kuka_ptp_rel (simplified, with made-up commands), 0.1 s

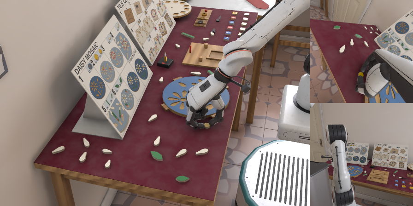R joints -44 1 121 -23 34 17, 438 353 2, -11 -6 -99, 87 48 -13, 6, tips 24 45 155, 25 83 157, 9 62 105, -14 57 94, -30 55 85. Torso joints 321. Base. Camera 241 1462 969, 26 -75 -61, -95 -31 -3

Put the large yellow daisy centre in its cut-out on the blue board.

PTP_REL {A1 0.05, A2 -0.20, A3 -0.20, A4 0.10, A5 0.43, A6 -0.39}
GRIP(2.0)
SET_thumb({thumb_x -0.1, thumb_y 1.7, thumb_z -0.6})
SET_index({index_x -0.1, index_y -0.9, index_z -0.4})
SET_middle({middle_x 0.0, middle_y -0.5, middle_z -1.5})
SET_ring({ring_x 0.0, ring_y -0.4, ring_z -1.2})
SET_little({little_x 0.0, little_y 0.0, little_z -1.0})
